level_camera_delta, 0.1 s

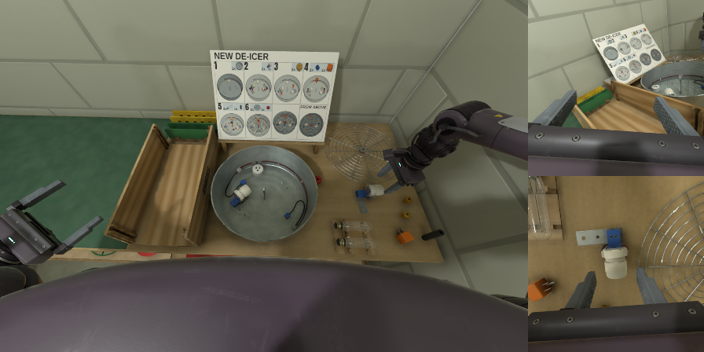R 416 590 328, -10 99 -1, -6 0 100, 56. L -426 416 176, 60 7 80, 74 35 -58, 110. Base. Camera 684, 0 86 51, 100 0 0

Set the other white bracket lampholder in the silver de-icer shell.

R500512499 L500500500 B500500500
